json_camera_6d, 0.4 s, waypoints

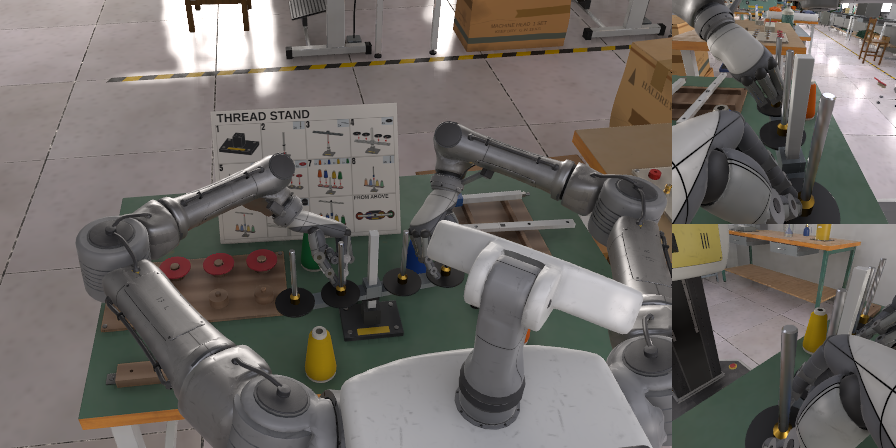R 213 83 1315, 30 93 22, -84 36 -40, 17, tips 15 28 134, 16 76 136, 7 47 80, -11 44 71. L 6 104 1295, 22 97 7, -94 23 -27, 0, tips 17 -43 134, 18 -54 135, 7 -47 74, -11 -44 66. Base. Camera 1028, -1 -77 -64
{"right": {"position": [0.213, 0.083, 1.315], "rotation": [0.456, 0.066, -0.888, -0.840, 0.363, -0.404], "gripper": 0.017, "thumb": [0.015, 0.028, 0.134], "index": [0.016, 0.076, 0.136], "middle": [0.007, 0.047, 0.080], "ring": [-0.011, 0.044, 0.071]}, "left": {"position": [0.006, 0.104, 1.295], "rotation": [0.275, 0.005, -0.961, -0.936, 0.231, -0.266], "gripper": 0.000, "thumb": [0.017, -0.043, 0.134], "index": [0.018, -0.054, 0.135], "middle": [0.007, -0.047, 0.074], "ring": [-0.011, -0.044, 0.066]}, "base": [0.000, 0.000, 0.000]}

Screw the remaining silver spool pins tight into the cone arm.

{"right": {"position": [0.212, 0.084, 1.320], "rotation": [0.473, 0.041, -0.880, -0.827, 0.364, -0.428], "gripper": 0.011, "thumb": [0.015, 0.031, 0.134], "index": [0.017, 0.070, 0.136], "middle": [0.007, 0.047, 0.082], "ring": [-0.011, 0.043, 0.071]}, "left": {"position": [0.009, 0.108, 1.292], "rotation": [0.276, -0.001, -0.961, -0.935, 0.229, -0.269], "gripper": 0.000, "thumb": [0.019, -0.061, 0.127], "index": [0.021, -0.037, 0.128], "middle": [0.007, -0.047, 0.074], "ring": [-0.011, -0.044, 0.066]}, "base": [0.000, -0.001, 0.000]}
